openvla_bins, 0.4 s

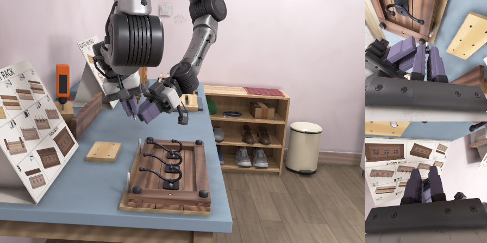R -110 -18 1324, -66 64 -38, 64 23 -73, 15. L -141 -35 1299, 27 83 49, -96 25 12, 8. Base. Camera 462, 6 -97 -25

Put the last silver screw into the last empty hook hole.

138 114 156 159 140 95 42 130 126 128 127 128 129 0 128 128 128
